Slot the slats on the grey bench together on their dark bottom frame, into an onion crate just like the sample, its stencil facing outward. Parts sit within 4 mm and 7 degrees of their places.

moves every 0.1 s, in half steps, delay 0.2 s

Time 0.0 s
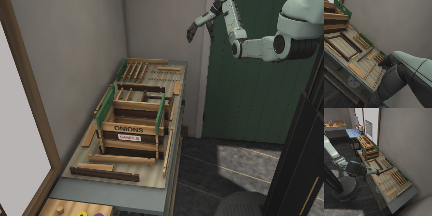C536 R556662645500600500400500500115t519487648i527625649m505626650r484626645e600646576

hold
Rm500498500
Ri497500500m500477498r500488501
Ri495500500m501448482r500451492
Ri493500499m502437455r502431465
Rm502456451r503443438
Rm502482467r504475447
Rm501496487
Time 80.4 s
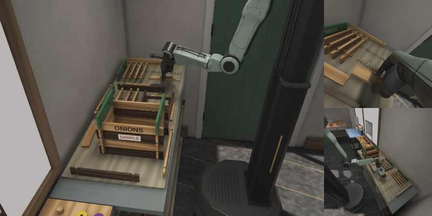C536 R499718629486599495515507599016t520531648i520581650m508552579r487546571e586661566

R478498377486500497500
R478498377483500497500
R477496379483500497500
R478496387484498499500
R482498400487498499500
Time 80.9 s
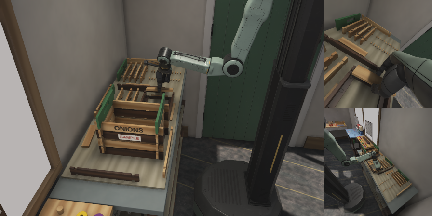C536 R494717595488598483516518597016t520531648i520581650m508552579r487546571e584661561

R484498416492500498500
R487498439494500499500
R493500459
R495500479
hold
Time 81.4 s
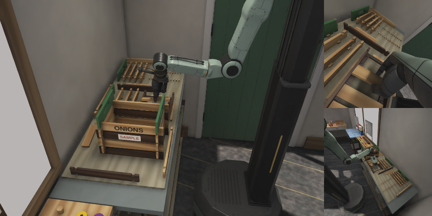C536 R490716572489597477515525596016t520532648i520581650m508552579r487546571e581661558

hold
hold
R502502499
R502506496500502500500
R501508494500504500500
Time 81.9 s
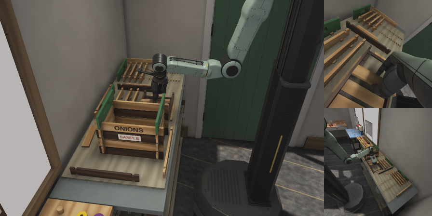C536 R489716570489596476515526595016t520532648i520581650m508552579r487546571e581660558

R499510496
R499510498
R499510498
R498510501
R497508502
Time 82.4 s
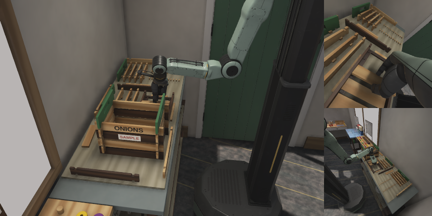C536 R489719569489596476517526595016t520532648i520581650m508552579r487546571e581660558

R494506502
R496506501501500502500
R497510499
R500510500
R500510500502500503500
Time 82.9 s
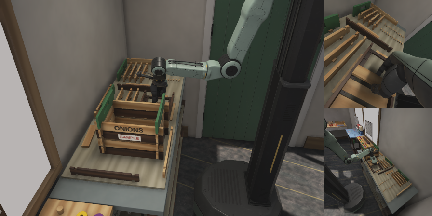C536 R489721569488596476517525595016t519532648i520581650m508552579r487546571e580660557

R500512500502500506500
R502512499500500507500
R502510499500500507500
R502510499
R501510502501500504500
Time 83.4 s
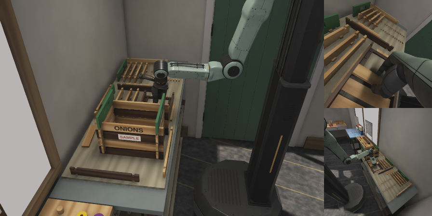C536 R489724569484596477516525595016t519532648i520581650m508552579r487546571e584661558

R501510502
R502510499
R502508499504500499500
R500504500506500498500
R499502503507500500500
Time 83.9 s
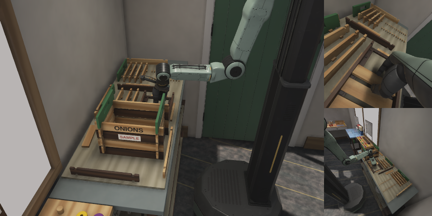C536 R489727569482596478515525596016t520532648i520581650m508552579r487546571e585661557

R499502503507500500500
hold
hold
Rt501510498i501491498
R501502502t500502500i500498500
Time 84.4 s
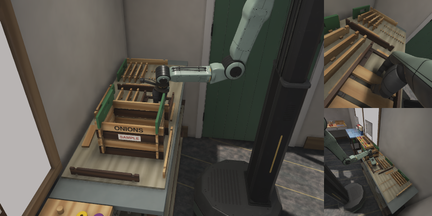C536 R489728569482597483515520597016t520531648i520581650m508552579r487546571e584661557

Rt500499500i500501500
R501500502
R500500500t500499500i500501500
R500498500t500499500i500501500
R500496500t500496500i500504500
R500492500t499493500i499506499m500500503r500501503
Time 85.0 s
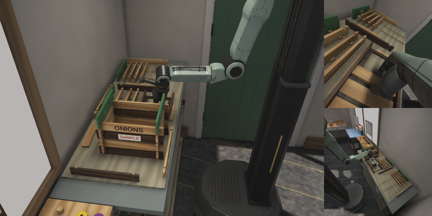C536 R489727570482597483515520597019t520530648i520583651m508552579r487546571e585661557

R500486500t499492500m500500507r500501505
R500484500t499492501m500500507r500501506
Rt499493500i500501500m500500506r500502505
R499498498i500499500
Rr500501502
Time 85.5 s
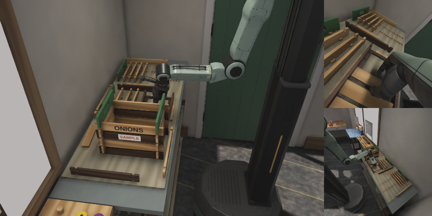C536 R489724570482597483515520597029t520523649i519589650m508552586r487547577e585661557

hold
Rt499497501m500500501
R501504502
R501506504t500498501
R501508504
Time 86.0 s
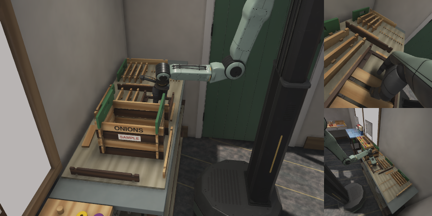C536 R489724570482597483515520597029t519522648i519588650m508552589r487548579e585661557

R501508504
R502506506
R500504507
R501500509t499499500
R501496509t500502500
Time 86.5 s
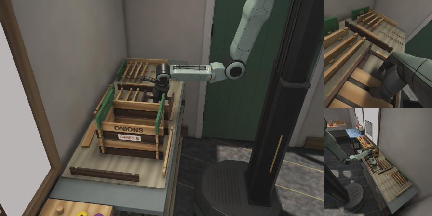C536 R489726572482597483515520597030t519521649i519588650m508552589r487548579e585661557

R502488506t500504500
R501482504
R501476502
R500474500
R500484500
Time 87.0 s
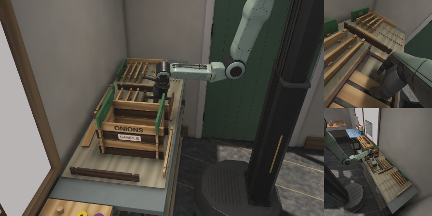C536 R490723573482597483515520597027t519524649i519588650m508552589r487548579e585661558

hold
hold
R500480500
R500460500
R501470502
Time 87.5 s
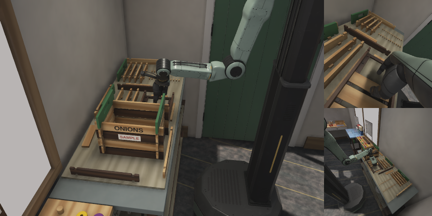C536 R490720573482597483515520597027t519524649i519588650m508552589r487548579e585661558

hold
hold
hold
Rt500503499i500499500
Rt500506499i500495500
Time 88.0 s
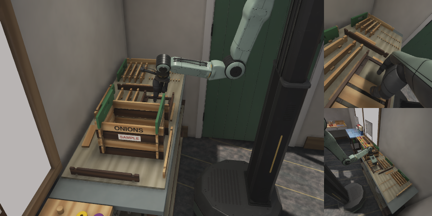C536 R490715574482597483515520597027t519524649i519588650m508552589r487548579e585661558

Rt500509500i501492500
Rt500510500i501490500
Rt500510500i501490500
Rt500510500i501489500
Rt500501500i500498500
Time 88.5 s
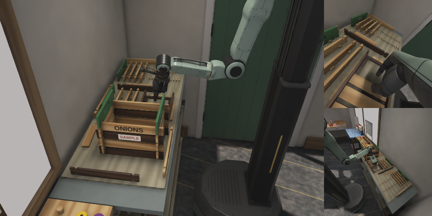C536 R490715574482597483515520597009t520536648i521577650m508552589r487548579e585661558

Rt500506498i501493498m500500498r500501498
Rt500501500i500498500m499500500r500500501
Rt500502501i500498501
Rt500501501i500500501
Rt501505499i501495499m500501500r500500499
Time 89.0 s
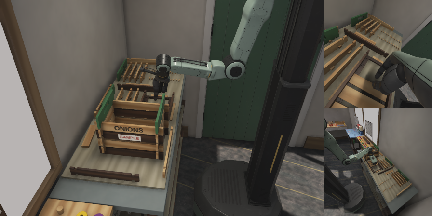C536 R490715574482597483515520597000t520542648i521570650m508552589r487548580e585661558

Rt500501500i500499500r499500500
hold
Rm500500501
hold
R500496500
R500478500500498500500
R500456500500496500500
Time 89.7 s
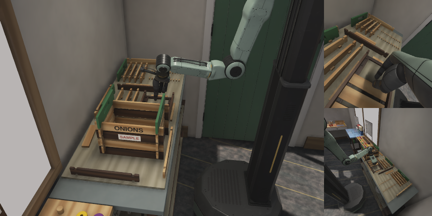C536 R490715574482597483515520597000t519543649i522569650m508553590r486548580e585661558

R499430503501490502500
R499408503503482505500
R500392507506472508500
R502384513507464510500
R502390520507464510500
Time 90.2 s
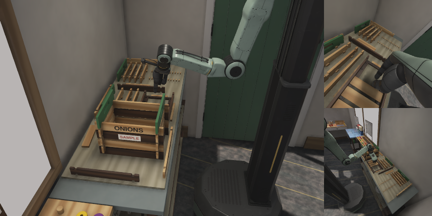C536 R490696574481597483504518598000t519543649i522569650m508553590r486548580e586662558

R499404527506466508500
R497430538505472507500
R495456549505476507500
R488480564505474507500
R478494581506472508500
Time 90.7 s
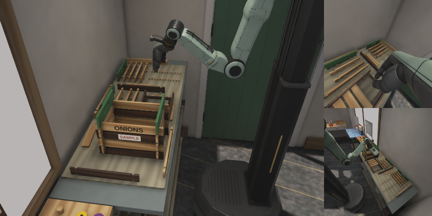C536 R489671582479596482472512595000t519543649i522569650m508553590r486548580e585661560

R457500593505468511500
R437500599506464513500
R424500598508462512500
R420504589508464512500
R429514573508468512500
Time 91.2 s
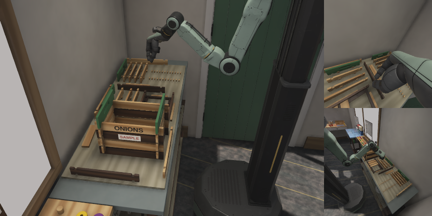C536 R478670605477595479443505582000t519543649i522569650m508553590r486548580e579659570

R440530558506470513500
R450556547506470513500
R458580541506468513500
R468596532506468513500
R477602523508468512500
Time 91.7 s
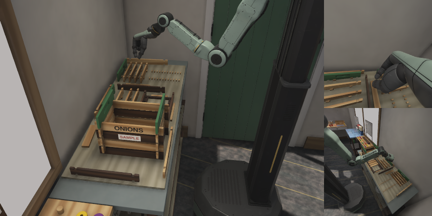C536 R461679622476594477420495560000t519543649i522569650m508553590r486548580e571655580

R483602514507470510500
R488594508505472511500
R495590506505474511500
R498588504505480507500
R498582501503486505500
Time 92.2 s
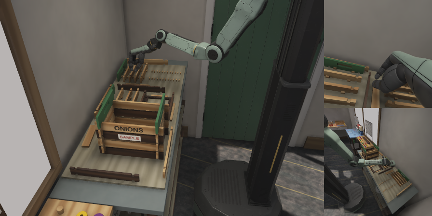C536 R455705628475593474407484533000t519543649i522569650m508553590r486548580e568652587

R499566498
R499546498501498502500
R499524498
R502508499500500500500
hold
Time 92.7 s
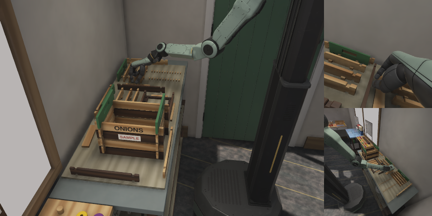C536 R455723628474593474405480524000t519543649i522569650m508553590r486548580e563649591

hold
R499516498
R499530498
R500530500
R501524502
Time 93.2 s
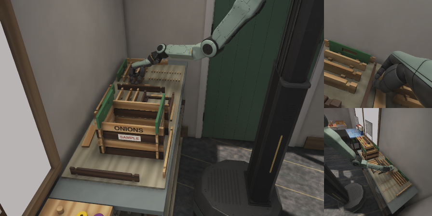C536 R455725628474593474405480524000t519543649i522569650m508553590r486548580e562648592

R502516506
R502508513
R503502518
R503502518
R503500518
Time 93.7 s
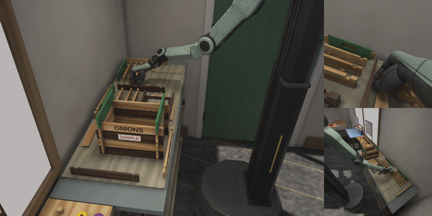C536 R455730630474593474405480524000t520543649i522569650m508553590r486548580e559645595

R502498513
R501496504
R501496497
hold
hold
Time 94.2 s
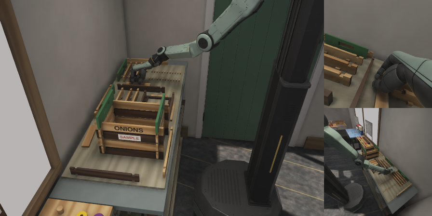C536 R456730633474593474405480524000t520543649i522569650m508553590r486548580e559644597

hold
R500478500t500499500i500502500
R502458499t500495500i500505500
R511456495499506498500t500492500i499508500
R520462491499512498500t500490500i499510500
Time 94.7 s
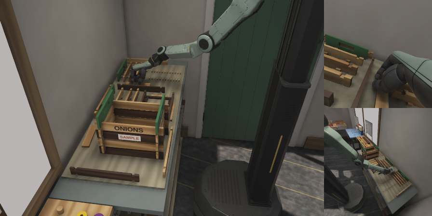C536 R456726633474593474405480524000t520543649i522570650m508553590r486548580e562647595

R530474487499522496500t500489500i498511500
R537484484498532494500t500489500i498511500
R544490482497538492500t500492500i499508500
R546494483497540492500t500495500
R545496481499540491500
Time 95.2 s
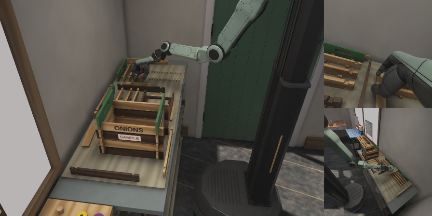C536 R463719630473594478411484543023t519527649i520585650m508553590r486548580e576657581

R545500481499540491500
R546502483499540491500
R546502483499540491500
R546500485499540491500
R539500493498536494500
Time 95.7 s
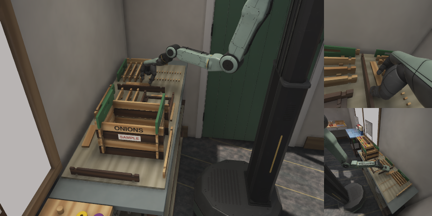C536 R476718626473596487433491574027t519524649i520588650m508553590r486548580e589662568

R527502501498530494500
R505504511497528492500
R483502521499530491500
R465502527499536491500
R454502529498542489500
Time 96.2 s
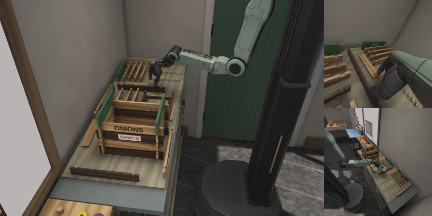C536 R483718626476597493459496591027t519524649i520588650m508553590r486548580e589662567

R450502530498546489500
R453506530499546491500
R459510526499540491500
R466514521500532493500
R477520516501520494500
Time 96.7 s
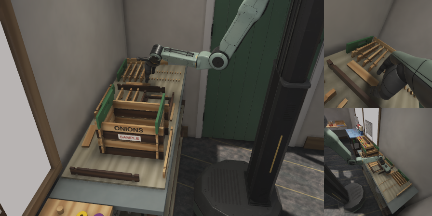C536 R471719635482598500499500600027t519524649i520588650m508553590r486548580e563653575

R487524509499510496500
R493516505499504498500
hold
R502500499
hold
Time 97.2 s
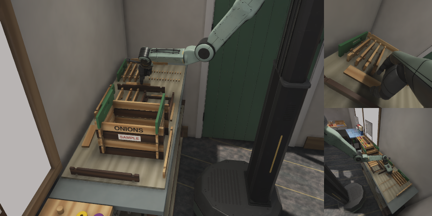C536 R466724638486599501513500599027t519524649i520588650m508553590r486548580e553647578

hold
R500504500
R500510500
R500512500
R500512500
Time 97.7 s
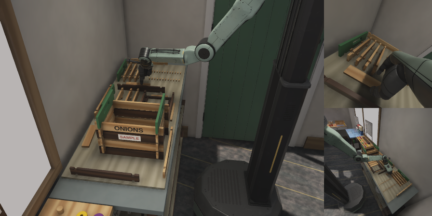C536 R467725638486599501513500599027t519524649i520588650m508553590r486548580e553647578

R500510500
R500510500
R500510500
R500510500
R500510500
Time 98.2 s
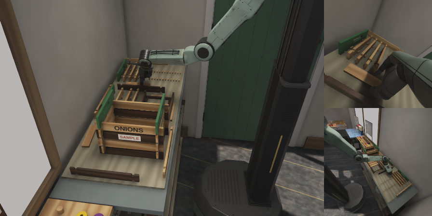C536 R467728638486599501513500599027t519524649i520588650m508553590r486548580e552647578

R500510500
R500510500
R500510500
R500508500
R500506500
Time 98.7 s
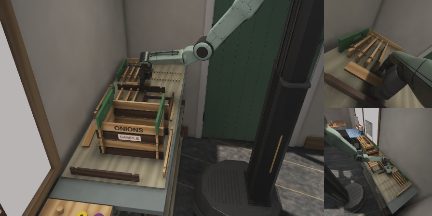C536 R467731638486599501513500599027t519524649i520588650m508553590r486548580e551646578

R500504500
hold
hold
Rt500505500i500496500
Rt500507500i500494500
hold
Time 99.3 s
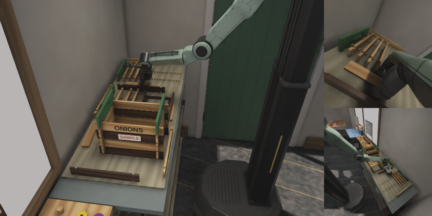C536 R466731638486599501513500599027t519524649i520588650m508553590r486548580e551645579

Rt501507500i501494500
Rt501507500i501494500
Rt501508499i501494500
Rt501509499i500494500
Rt501509498i500495498m500500499r501500499
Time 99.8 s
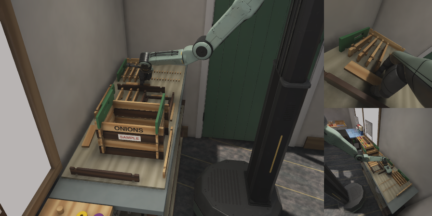C536 R466731638486599501513501599020t519526650i521579651m508553590r486548580e551645579

Rt501516496i501488496m500500496r501500497
Rt502524494i503481494r500500496
Rt502526494i503480494m500500496r500500496
Rm500500496r500500496
Ri503481494m500500496r500500497
Rm500500496r500500497
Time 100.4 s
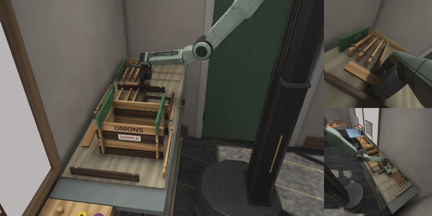C536 R466731638486599501513501599018t519528649i521577650m508553585r487548575e551645579

Rm500500496r500501497
Rt502520495r500497498
hold
hold
hold
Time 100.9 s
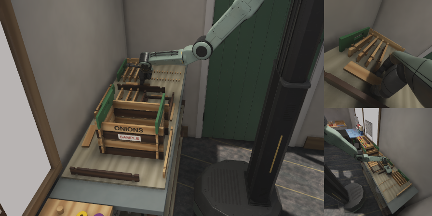C536 R466731638486599501513501599018t519527649i521577650m508553579r487545571e551645579

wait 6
R503484501
R503462498
R506450488500500500500
R513446476497502499500
R525454456494502499500
